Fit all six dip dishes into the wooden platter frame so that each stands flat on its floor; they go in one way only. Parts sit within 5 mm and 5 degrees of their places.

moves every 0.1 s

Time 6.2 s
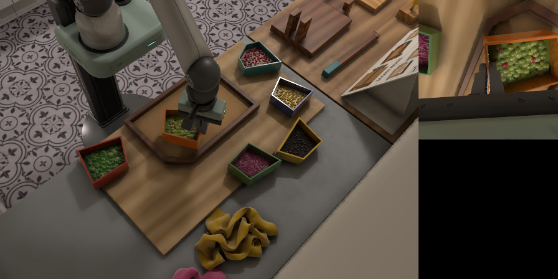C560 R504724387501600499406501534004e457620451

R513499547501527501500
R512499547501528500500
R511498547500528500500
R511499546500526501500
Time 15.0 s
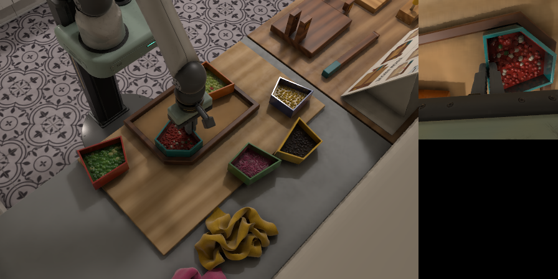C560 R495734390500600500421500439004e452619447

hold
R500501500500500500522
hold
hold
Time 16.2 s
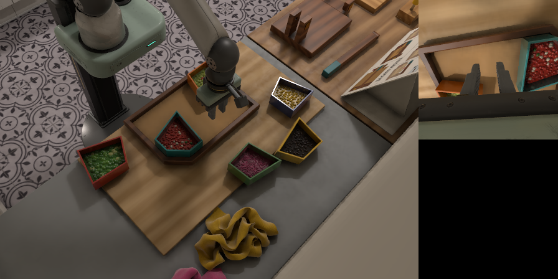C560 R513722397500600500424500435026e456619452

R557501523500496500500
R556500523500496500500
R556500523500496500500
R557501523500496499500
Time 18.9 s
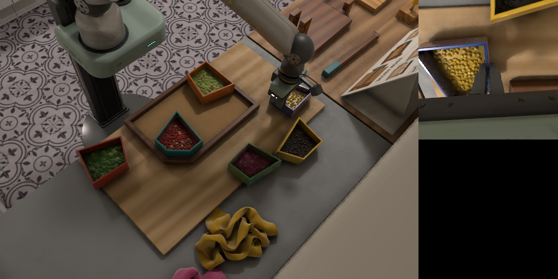C560 R561737416501600499433500426004e486641451

R499487500
R496474499500502500500
R484462498500508500500
R469459496501514500500
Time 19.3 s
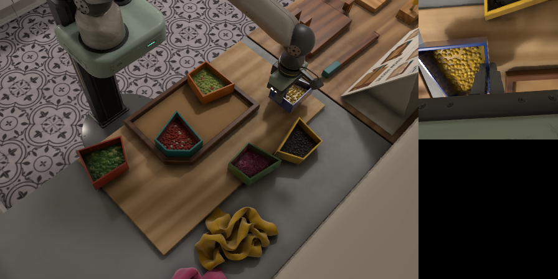C560 R560729416500600499431499428004e482636453

R455469495501519499500
R446484494501523499500
R443494494501525500500
R443497494500526500500
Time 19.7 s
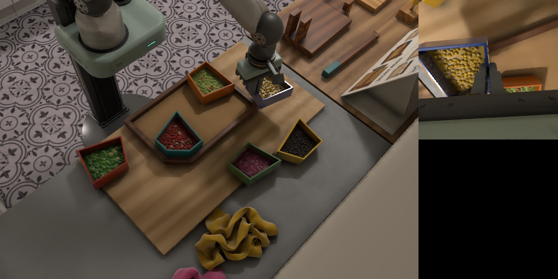C560 R536719413501600499410500457004e467622458

R443498493500526500500
R443498494501526500500
R444499494501526500500
R444499494500526500500
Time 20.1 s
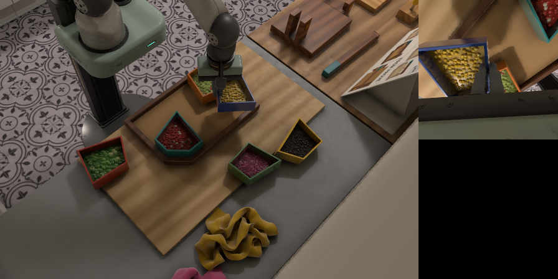C560 R510719411500600499400500497004e453614464

R444499494500526500500
R444499494501526500500
R445499494501526500500
R445498494500526500500
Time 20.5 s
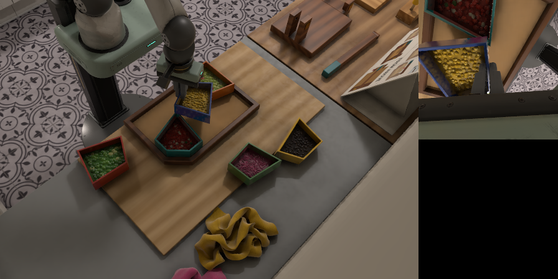C560 R485719409500600500407500537004e440609468

R446498494500526500500
R450499494500525500500
R462503495500519500500
R476506496499512500500
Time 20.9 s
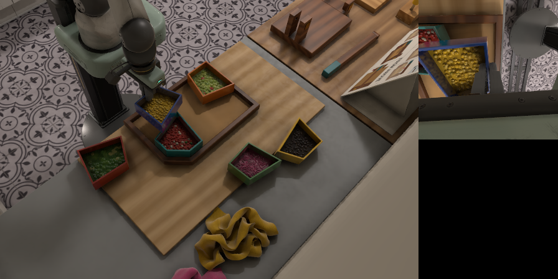C560 R464719407500600500426500568004e431607472

R489504498499505500500
hold
R500499500
hold
hold
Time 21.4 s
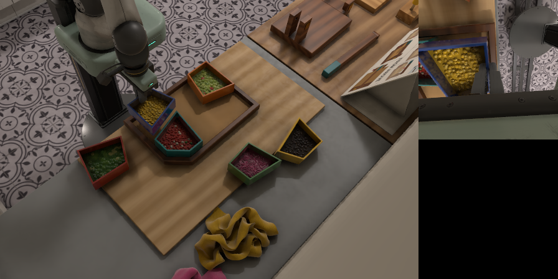C560 R461721407500600500430500571004e431607472

R501503499
R501508499499500499500
R500511500
R500512500
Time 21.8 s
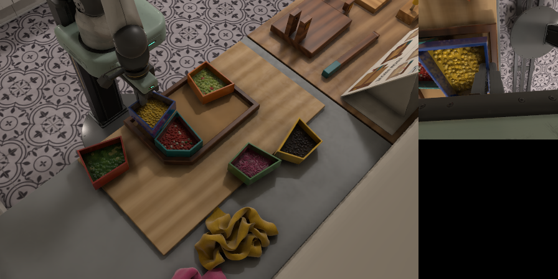C560 R461724407500600499430500571004e433607470

R500515500
R500517500
R500517500
R500515500
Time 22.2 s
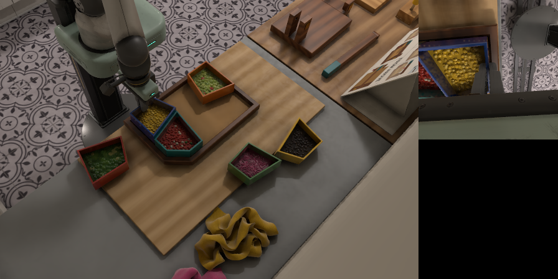C560 R461731406500600499430500571004e437609466

R500508500
R500501500
R500500500
hold
R500501500500500500522
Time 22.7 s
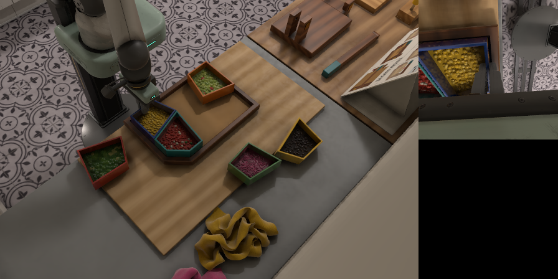C560 R461734406500600499430501571004e438609465

hold
hold
hold
R500498500
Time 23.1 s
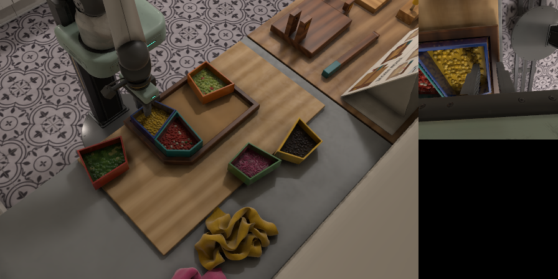C560 R461734406500600499430500571026e438609464

R500487500
R499477497500498500500
R496474486500488500500
R494477473500477500500
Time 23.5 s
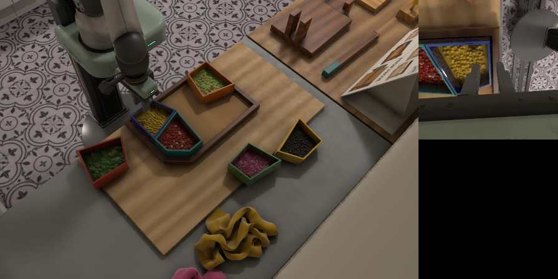C560 R460726404500600499424501565026e435608468

R492486466500470500500
R490495463500468501500
R490500462501468501500
R491501462501467500500
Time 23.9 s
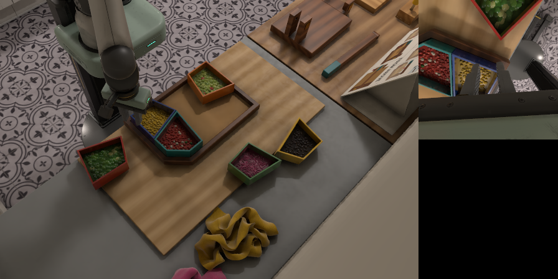C560 R456722388500600500403500523026e437611459

R491501463500467500500
R491502465499469500500
R492507472500475500500
R495512481500483500500
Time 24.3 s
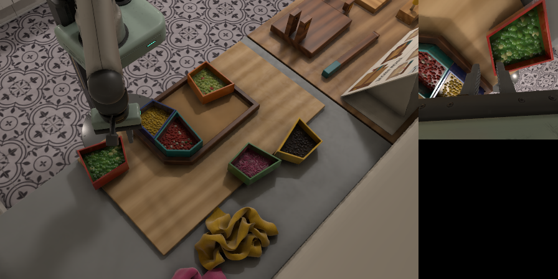C560 R452724373500600500402500478026e439615447

R498509490499492500500
hold
hold
R500508501500500500500
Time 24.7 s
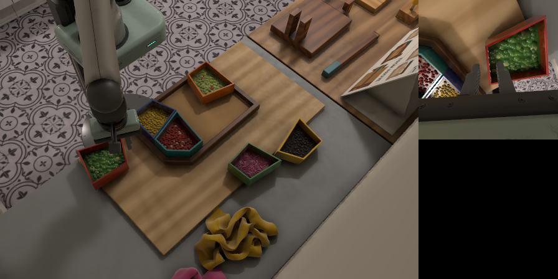C560 R451726371500600500404500471026e439617445

R500516501
R500518500
R500516500
R500515500
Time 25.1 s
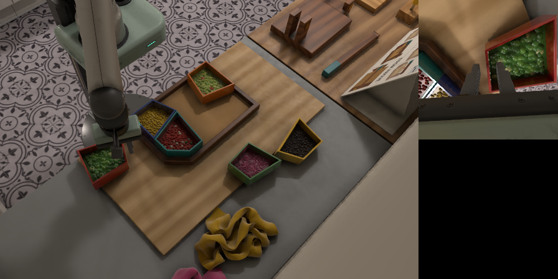C560 R451733371500600500404500471026e440619441

R500512500
R499507500
hold
hold
